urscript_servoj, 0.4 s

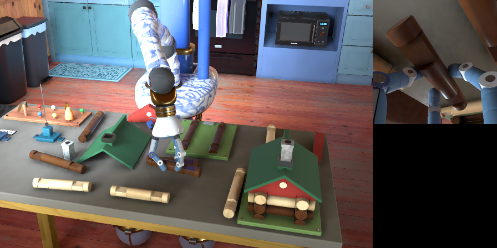R joints 1 51 28 73 -22 44 -83, 675 187 58, 25 17 -95, -37 93 7, 35, tips 0 -25 146, 25 14 146, -21 11 145. Torso joints 477. Base. Camera 1694 444 710, -88 -19 -44, -21 98 0
servoj([0.0230, 0.8942, 0.4863, 1.2765, -0.3871, 0.7675, -1.4506])
rq_move(192)
set_thumb([0.000, -0.025, 0.146])
set_index([0.025, 0.014, 0.146])
set_middle([-0.021, 0.011, 0.145])
set_torso([0.477])
set_base([0.000, 0.000, 0.0000])

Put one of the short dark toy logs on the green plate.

servoj([0.0935, 0.6753, 0.5747, 1.6240, -0.3314, 0.6906, -1.4527])
rq_move(219)
set_thumb([0.000, -0.021, 0.145])
set_index([0.015, 0.007, 0.143])
set_middle([-0.016, 0.011, 0.144])
set_base([0.000, 0.000, 0.0001])
